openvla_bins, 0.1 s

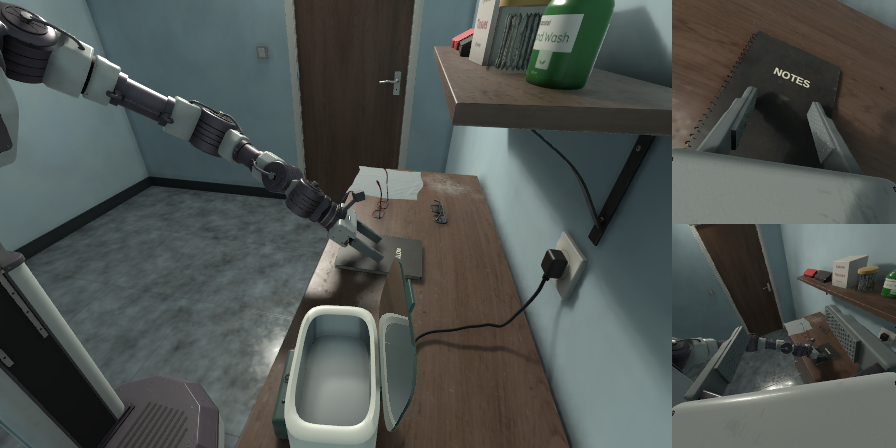R -261 -249 204, 47 -42 78, 88 21 -42, 104. L 108 62 793, 80 54 28, -7 54 -84, 67. Camera 504, -1 -84 -54

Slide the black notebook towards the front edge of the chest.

128 128 128 128 128 128 255 126 133 120 128 128 128 167
